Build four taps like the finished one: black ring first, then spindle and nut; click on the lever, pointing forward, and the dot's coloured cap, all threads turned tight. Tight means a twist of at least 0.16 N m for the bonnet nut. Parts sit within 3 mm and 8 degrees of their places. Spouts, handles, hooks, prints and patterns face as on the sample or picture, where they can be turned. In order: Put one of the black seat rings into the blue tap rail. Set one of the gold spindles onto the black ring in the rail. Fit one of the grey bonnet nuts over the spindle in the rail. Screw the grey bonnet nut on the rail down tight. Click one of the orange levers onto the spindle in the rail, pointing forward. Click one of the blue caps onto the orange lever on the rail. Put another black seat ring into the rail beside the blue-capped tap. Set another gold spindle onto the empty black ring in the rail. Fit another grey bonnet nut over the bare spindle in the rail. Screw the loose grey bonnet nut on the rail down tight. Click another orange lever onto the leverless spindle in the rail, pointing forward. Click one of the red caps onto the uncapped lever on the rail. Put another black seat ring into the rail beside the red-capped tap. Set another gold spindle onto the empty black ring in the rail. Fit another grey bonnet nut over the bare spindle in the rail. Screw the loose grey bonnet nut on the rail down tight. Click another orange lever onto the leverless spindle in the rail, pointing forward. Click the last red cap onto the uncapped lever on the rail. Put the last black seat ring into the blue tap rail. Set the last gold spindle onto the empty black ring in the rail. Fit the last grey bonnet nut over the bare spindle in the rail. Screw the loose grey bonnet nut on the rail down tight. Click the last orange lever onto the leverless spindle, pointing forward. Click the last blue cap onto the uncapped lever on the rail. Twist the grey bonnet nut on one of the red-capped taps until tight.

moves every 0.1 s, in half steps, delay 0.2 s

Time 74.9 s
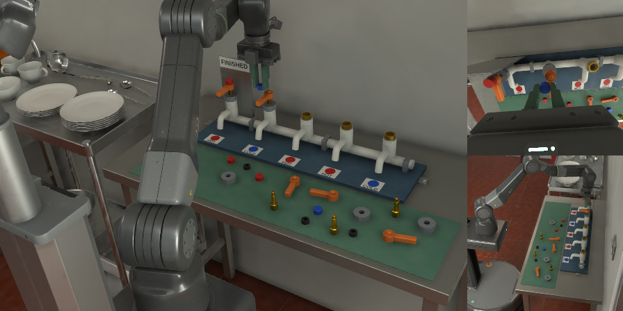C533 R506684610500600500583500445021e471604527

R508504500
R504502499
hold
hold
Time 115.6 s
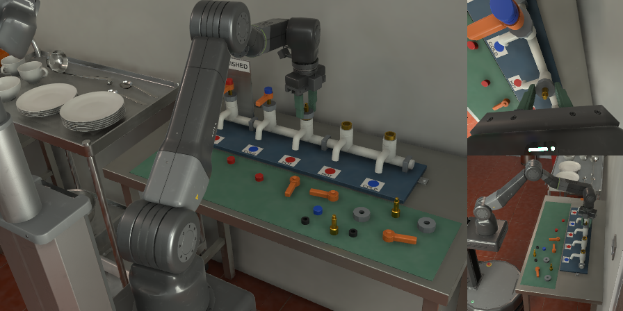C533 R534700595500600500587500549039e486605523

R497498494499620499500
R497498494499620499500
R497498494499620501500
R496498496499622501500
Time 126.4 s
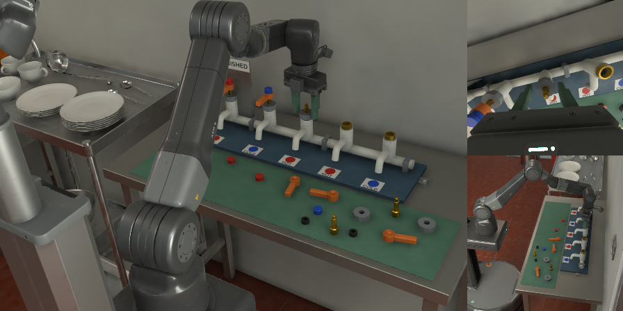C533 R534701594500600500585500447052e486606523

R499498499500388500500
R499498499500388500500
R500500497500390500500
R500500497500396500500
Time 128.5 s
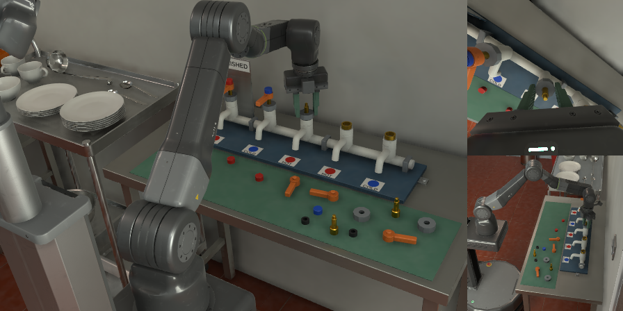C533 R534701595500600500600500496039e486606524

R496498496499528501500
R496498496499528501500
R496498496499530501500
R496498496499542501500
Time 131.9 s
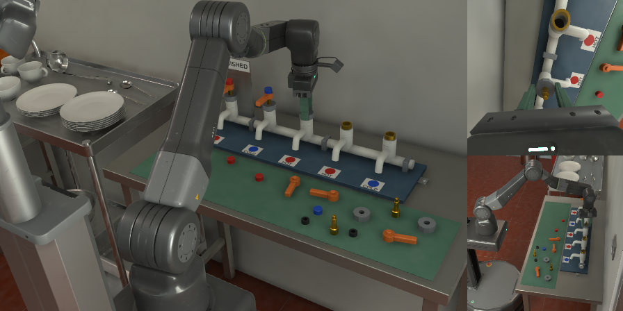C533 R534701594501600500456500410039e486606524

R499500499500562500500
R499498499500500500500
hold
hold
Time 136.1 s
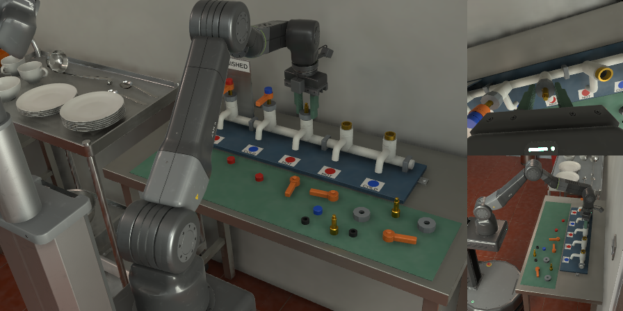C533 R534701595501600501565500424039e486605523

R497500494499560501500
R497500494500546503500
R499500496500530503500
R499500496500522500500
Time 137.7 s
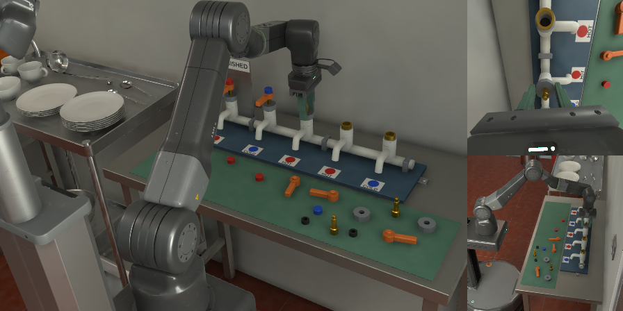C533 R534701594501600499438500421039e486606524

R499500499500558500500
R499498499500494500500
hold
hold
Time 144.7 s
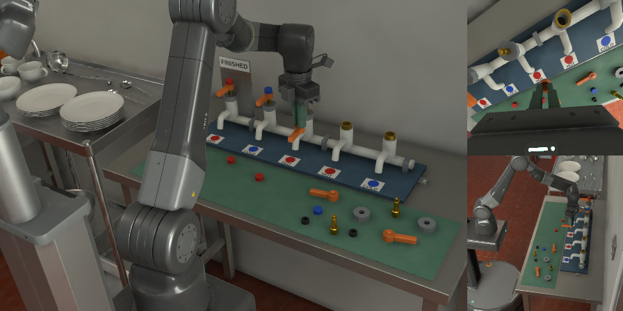C533 R528691574500600500554500416010e481590509

R521482568500506500500
R513492548
R508498531
R504500516
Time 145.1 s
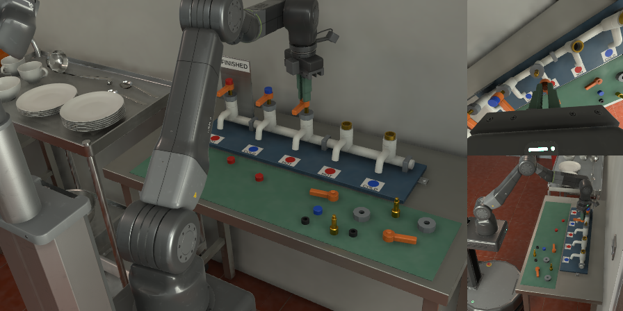C533 R533685591500600499549499413010e484599518

R501502507
hold
hold
R500500497
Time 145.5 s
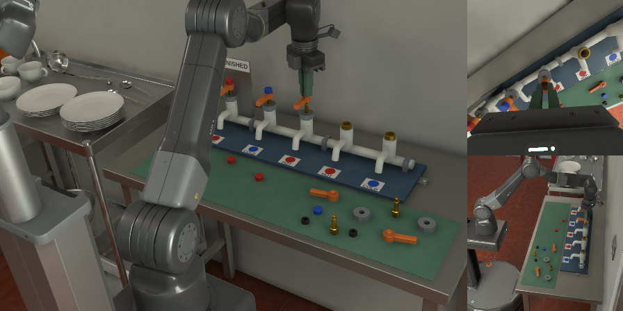C533 R534685595500600500550500413010e484601520

hold
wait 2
R499506499501502499500
R499514499
R499516499
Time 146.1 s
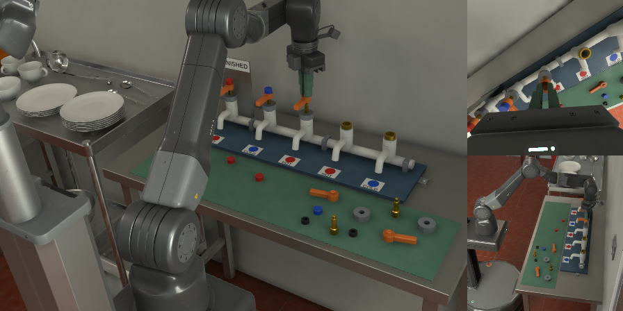C533 R534686595500600500549500413010e484601520

R500516497
R500520497
R500520497
R500530497
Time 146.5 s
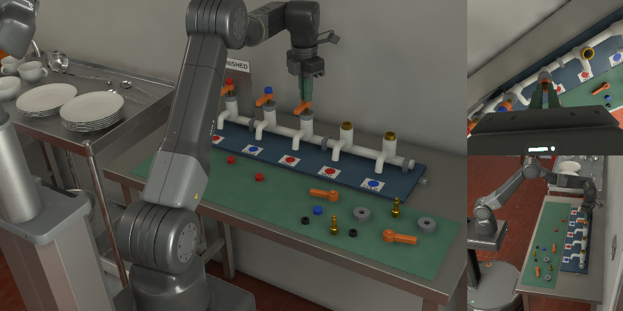C533 R534689595500600500549500413010e485602521

R500540497
R499546499
R500542497
R500520497
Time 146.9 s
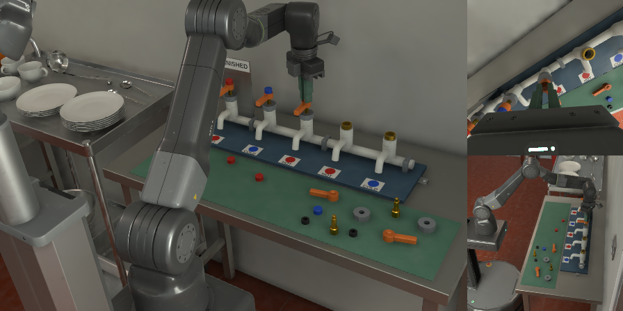C533 R534690595501600501549500413010e485602521

R500500497
R500494497
hold
hold
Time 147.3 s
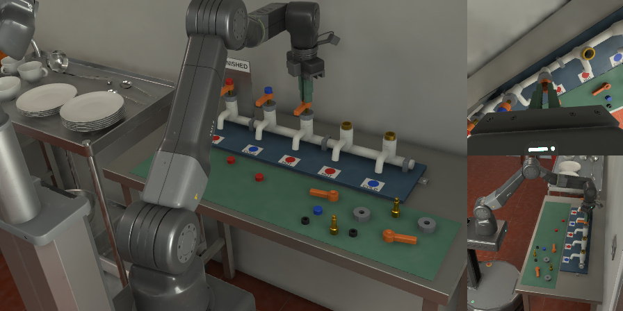C533 R534690595500600500549500413010e485603521

R500494497500500500512
hold
hold
hold
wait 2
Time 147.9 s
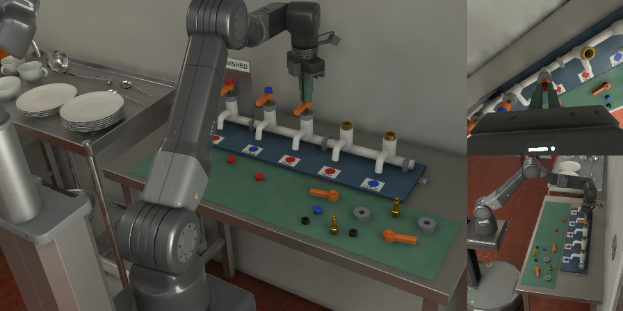C533 R534689594500600500549500413022e485602521

hold
hold
hold
R494484497
R483470494
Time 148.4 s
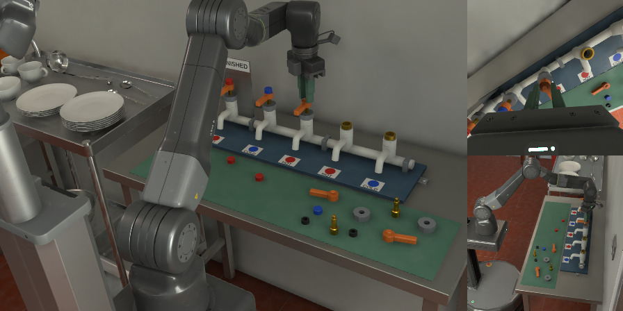C533 R534689594500600500549500413022e485602521

R451472486501492499500
R421488479500484500512
R406506474500478500500
R403524474500478500500
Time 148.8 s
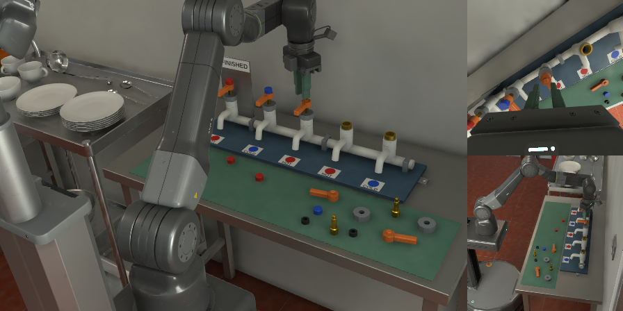C533 R525685592500600500554500416022e479596517

R403538474500476500500
R407548476500476500500
R413558476499476501500
R417566477500476503500
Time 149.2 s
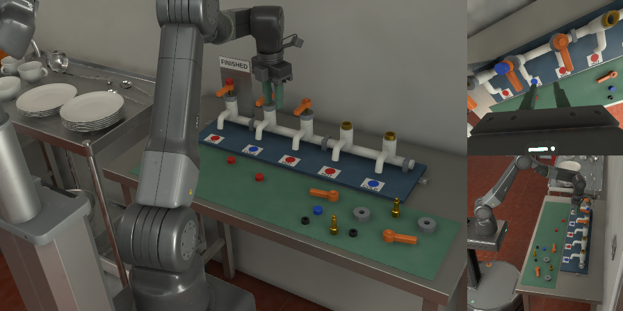C533 R507691587501600500566500425034e469590512

R421568479501476501500
R425566477500478500500
R437558480500482500500
R452548485500486500500
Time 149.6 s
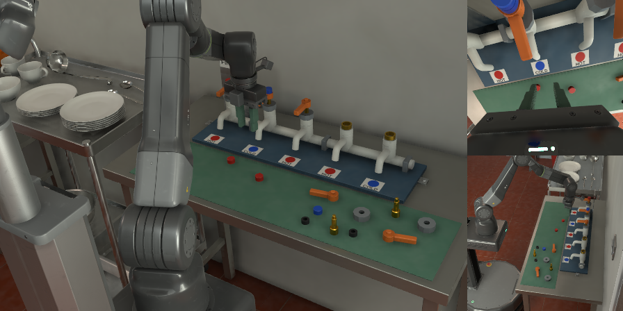C533 R489705583500600500578500437034e462590514

R469532491
R483522494
R493514496
R497510497
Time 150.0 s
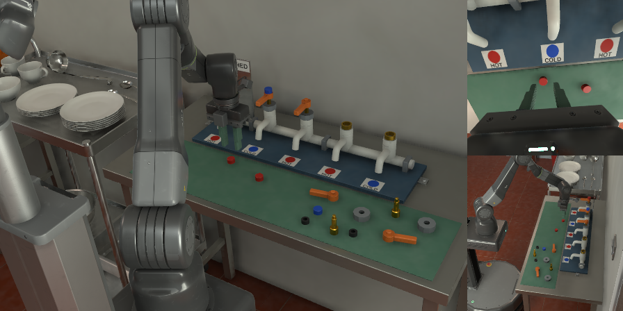C533 R480714580500600500583500444034e458592517

hold
R500500497
hold
hold
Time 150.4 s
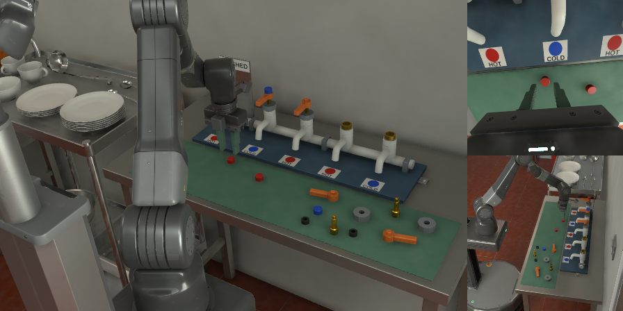C533 R479716580500600500583500444034e458592517

R500514497
R500530497
R500534497
R500526500
R500516497
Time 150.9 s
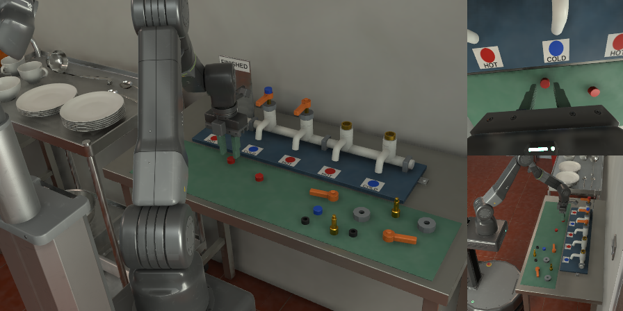C533 R479721580500600500583500444034e458595520

R501510499
hold
hold
R500498497501500501475
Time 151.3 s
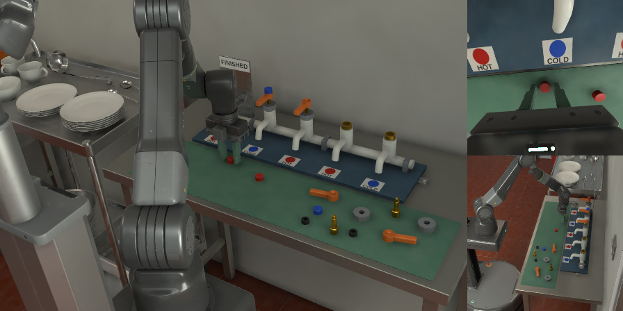C533 R479724580500600500583500444034e459596522

hold
R500500497
hold
hold
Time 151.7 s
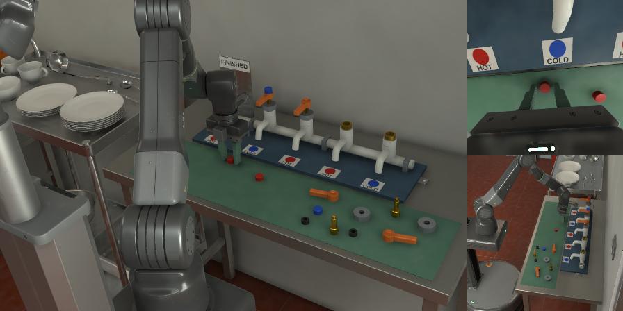C533 R479724580500600501583501444021e459596522

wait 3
R506482500
R516460502
R534438506
R554426510
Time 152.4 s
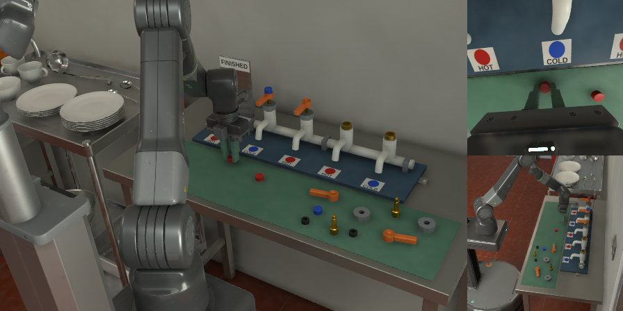C533 R481721580500600500583501444021e459595520

R568420515
R572418517
R575420517
R577422517
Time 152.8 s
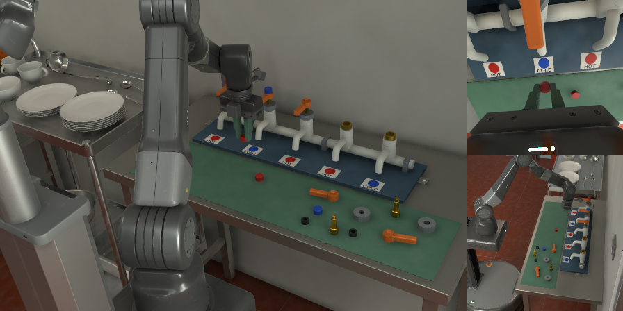C533 R494705584499600500583501444021e465591515

R582430516
R587438519
R593452522
R596464522
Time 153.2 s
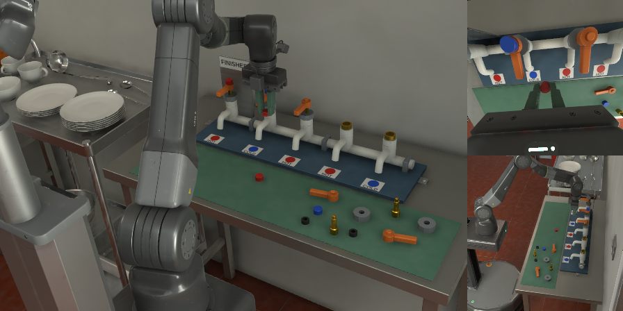C533 R511690588499600500583501444021e473591514

R585478519
R569486514
R548492509
R531498506
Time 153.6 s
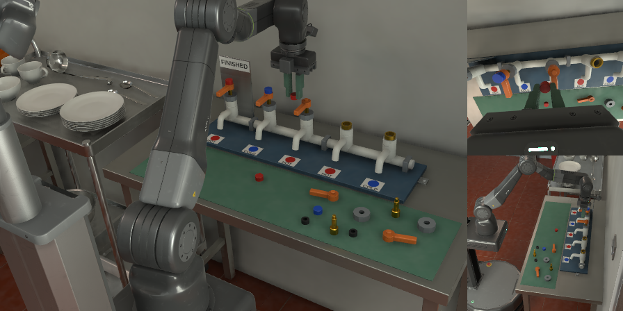C533 R529684593499600500583501444021e482598518

R517502503
R507504502
hold
hold
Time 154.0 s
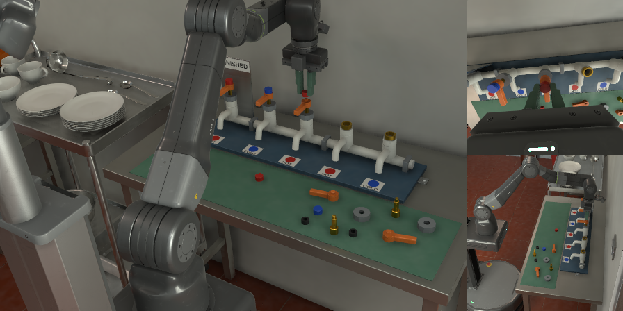C533 R534685594500600500583501444021e484601520

hold
R499506499
R497514497
R497516497
R499514499
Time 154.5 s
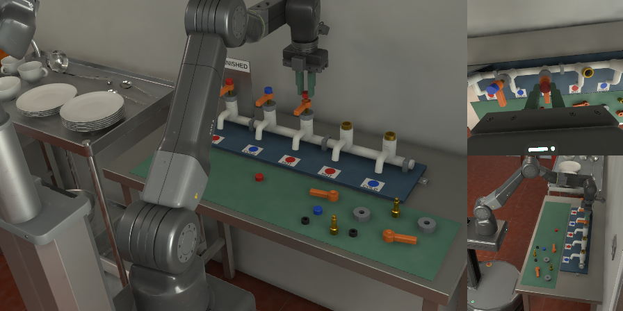C533 R534686594500600500583501444021e484601520

hold
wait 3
R500512497
R500524497
R500528497
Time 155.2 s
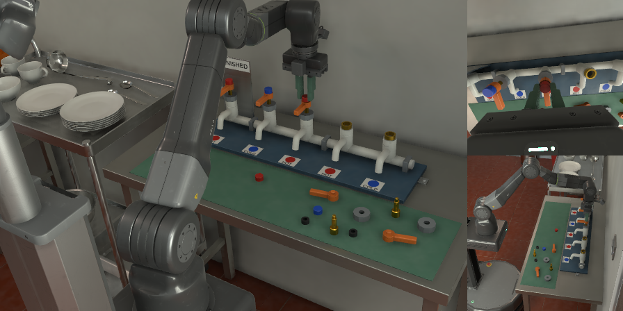C533 R534688594500600501583501444021e485602520

R499528499497500500500
R499514499
R499498499
R499494499
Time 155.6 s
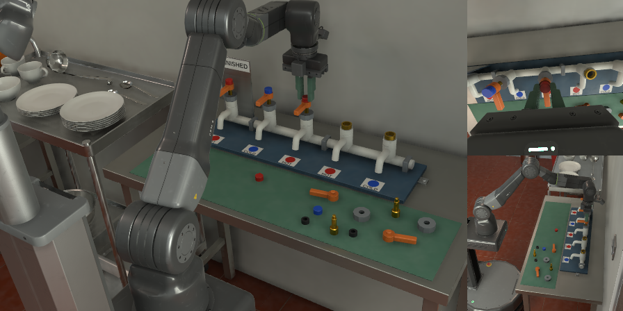C533 R534688594501600501583500444021e485602521

hold
hold
R499494499500500500512
hold
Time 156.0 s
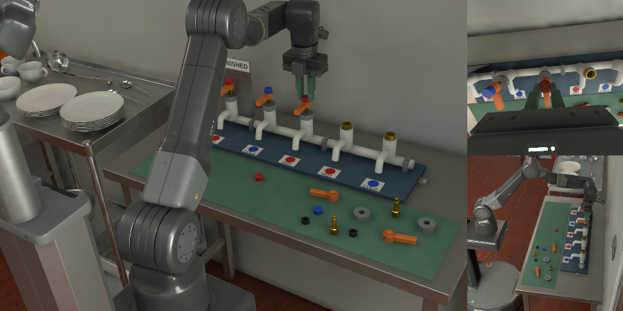C533 R534688594500600500583500444021e484602520

hold
hold
hold
hold
R500502497
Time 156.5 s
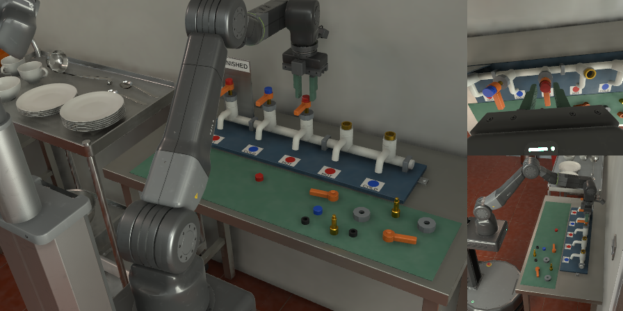C533 R534687595500600500583500444033e484602520

hold
hold
hold
R497480494
R497462486
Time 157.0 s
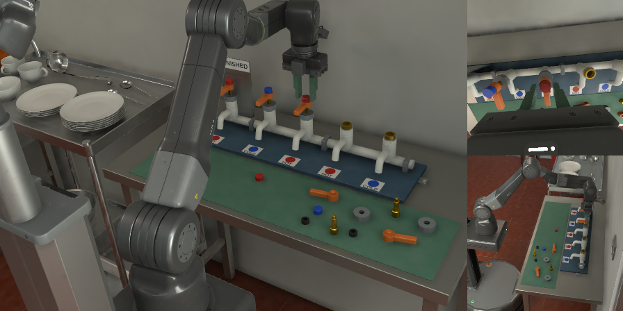C533 R534688594500600500583500444033e484602521

R494458456
R492470425
R488492401
R486514394
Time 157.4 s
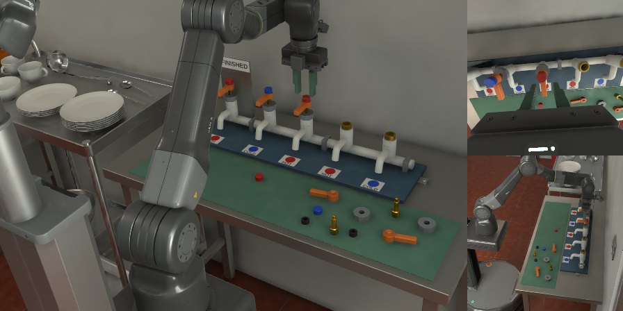C533 R533681586500600500583500444033e482594513

R486532394
R485540395
R486544396
R486546399
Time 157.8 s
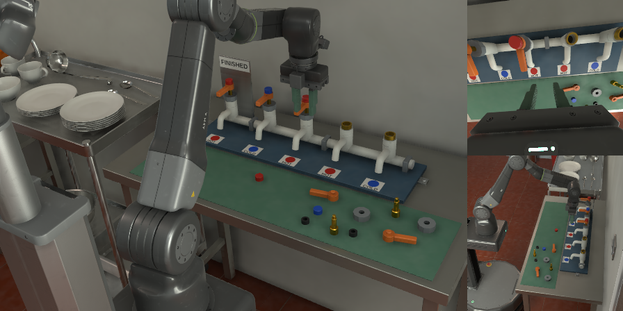C533 R530687564500600500583500444033e480584500

R486548399
R486550399
R486550399
R488548401
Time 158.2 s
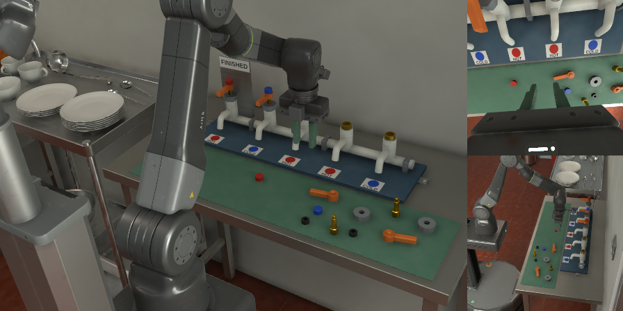C533 R528697542500600500583500444033e479579491

R488548401
R486548402
R487544415500498500500
R491536433
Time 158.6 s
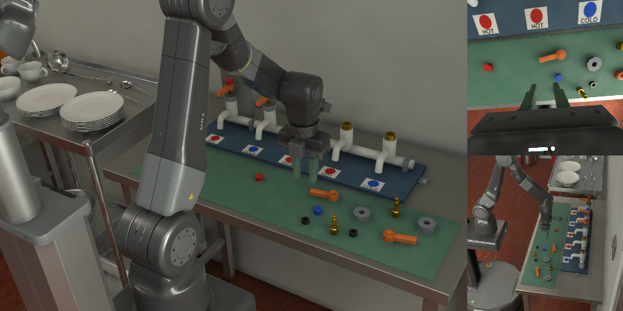C533 R526708521500600500583500444033e481577486

R494528456
R495522474
R496514487
R497510494
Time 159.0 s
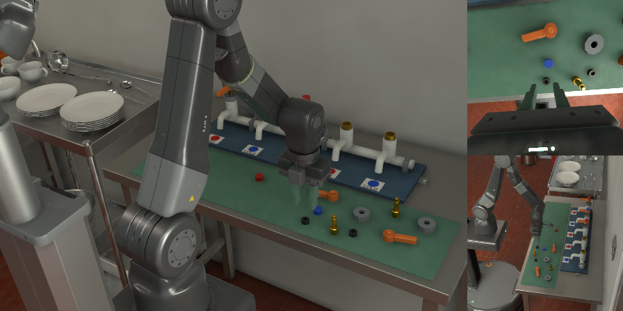C533 R525715511500600500583500445033e484577485

hold
hold
R500498500
hold
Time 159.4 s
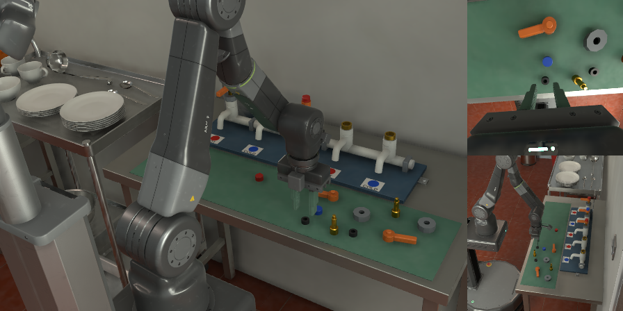C533 R525716511500600500583500445033e484578486

hold
hold
hold
R497500500
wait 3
R500516500
R500530500
R499534499
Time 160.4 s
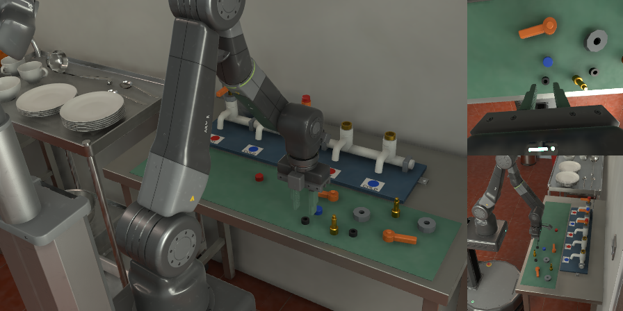C533 R524717511500600500583500445033e485579487

R499526499
R499518499
R499510499
R499504499
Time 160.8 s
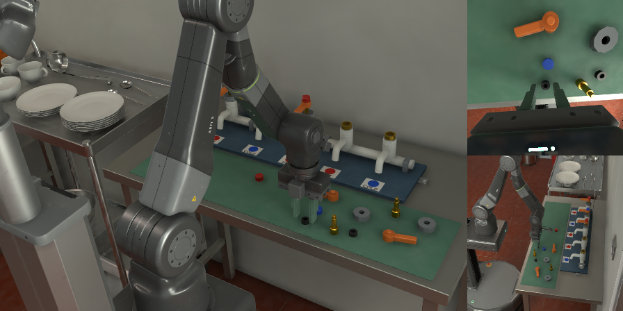C533 R524723511500600500583500445033e488582491

hold
R500500500500500500474
hold
R499500499
